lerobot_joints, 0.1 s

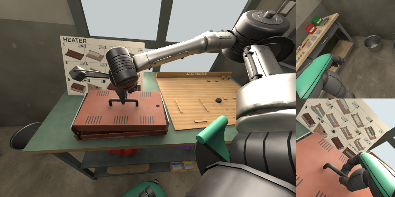R joints 128 53 -113 136 -113 90 -71, 430 -166 138, -1 0 -100, 89 -47 -1, 6, tips 17 35 124, 23 57 125, 9 56 125, -10 43 56, -22 42 51. L joints 89 111 -70 137 68 -76 61, 378 424 166, -1 0 -100, -85 -52 1, 96, tips 15 12 123, 21 -106 124, 4 -106 125, -13 -107 122, -28 -104 102. Torso joints 215. Base. Head -35 37. Camera 141 -50 447, 55 -46 -70, -57 -82 9
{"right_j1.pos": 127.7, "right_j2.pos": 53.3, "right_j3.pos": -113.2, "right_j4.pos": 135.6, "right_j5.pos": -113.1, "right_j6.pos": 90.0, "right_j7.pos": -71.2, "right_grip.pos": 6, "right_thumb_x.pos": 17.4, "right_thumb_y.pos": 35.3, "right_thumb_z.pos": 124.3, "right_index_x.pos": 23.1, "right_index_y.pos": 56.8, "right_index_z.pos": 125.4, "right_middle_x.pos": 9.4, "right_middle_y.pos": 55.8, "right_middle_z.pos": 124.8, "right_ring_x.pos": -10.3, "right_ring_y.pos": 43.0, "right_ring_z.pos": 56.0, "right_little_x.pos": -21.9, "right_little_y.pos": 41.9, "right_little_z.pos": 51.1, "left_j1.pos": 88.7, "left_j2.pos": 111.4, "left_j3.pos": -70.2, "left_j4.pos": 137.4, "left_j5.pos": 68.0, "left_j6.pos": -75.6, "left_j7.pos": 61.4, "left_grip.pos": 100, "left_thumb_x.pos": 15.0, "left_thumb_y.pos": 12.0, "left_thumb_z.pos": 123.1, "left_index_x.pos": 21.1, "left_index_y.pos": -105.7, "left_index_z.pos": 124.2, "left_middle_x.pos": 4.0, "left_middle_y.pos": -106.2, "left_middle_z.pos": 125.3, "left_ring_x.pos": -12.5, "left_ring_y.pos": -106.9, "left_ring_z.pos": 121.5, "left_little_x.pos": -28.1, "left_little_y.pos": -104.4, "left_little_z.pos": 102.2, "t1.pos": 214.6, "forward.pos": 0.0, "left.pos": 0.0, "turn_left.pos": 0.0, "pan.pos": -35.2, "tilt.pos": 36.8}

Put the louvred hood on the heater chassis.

{"right_j1.pos": 127.8, "right_j2.pos": 55.8, "right_j3.pos": -113.0, "right_j4.pos": 135.8, "right_j5.pos": -113.2, "right_j6.pos": 87.4, "right_j7.pos": -75.6, "right_grip.pos": 0, "right_thumb_x.pos": 19.6, "right_thumb_y.pos": 63.3, "right_thumb_z.pos": 112.2, "right_index_x.pos": 20.8, "right_index_y.pos": 43.5, "right_index_z.pos": 119.8, "right_middle_x.pos": 5.5, "right_middle_y.pos": 41.7, "right_middle_z.pos": 116.8, "right_ring_x.pos": -10.6, "right_ring_y.pos": 42.6, "right_ring_z.pos": 55.6, "right_little_x.pos": -21.5, "right_little_y.pos": 41.8, "right_little_z.pos": 51.0, "left_j1.pos": 88.7, "left_j2.pos": 111.6, "left_j3.pos": -70.2, "left_j4.pos": 137.5, "left_j5.pos": 68.0, "left_j6.pos": -75.5, "left_j7.pos": 61.4, "left_grip.pos": 100, "left_thumb_x.pos": 15.0, "left_thumb_y.pos": 12.0, "left_thumb_z.pos": 123.1, "left_index_x.pos": 21.1, "left_index_y.pos": -105.7, "left_index_z.pos": 124.2, "left_middle_x.pos": 4.0, "left_middle_y.pos": -106.2, "left_middle_z.pos": 125.3, "left_ring_x.pos": -12.5, "left_ring_y.pos": -106.9, "left_ring_z.pos": 121.5, "left_little_x.pos": -28.1, "left_little_y.pos": -104.4, "left_little_z.pos": 102.2, "t1.pos": 214.8, "forward.pos": 0.0, "left.pos": 0.0, "turn_left.pos": 0.0, "pan.pos": -35.2, "tilt.pos": 36.8}
